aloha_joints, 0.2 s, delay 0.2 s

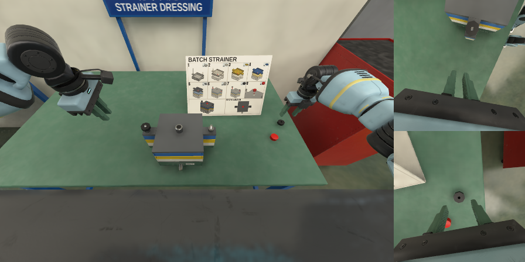R joints 94 43 -79 49 -98 82 3, 605 -461 82, 1 0 -100, 4 -100 0, 54. L joints 101 62 -70 118 85 -97 -36, 452 303 245, 15 -1 -99, -99 -1 -15, 16. Torso joints 461. Base. Head 0 54. Camera 152 0 568, 58 0 -81, 0 -100 0
[1.762, 1.085, -1.223, 2.052, 1.486, -1.696, -0.625, 0.15, 1.642, 0.755, -1.381, 0.852, -1.717, 1.436, 0.048, 0.49, 0.461, 0.000, 0.000, 0.000, -0.001, 0.950]

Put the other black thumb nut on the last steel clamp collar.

[1.762, 1.085, -1.223, 2.052, 1.486, -1.696, -0.624, 0.15, 1.582, 0.708, -1.386, 0.765, -1.716, 1.362, -0.112, 0.49, 0.461, 0.000, 0.000, 0.000, -0.003, 0.950]
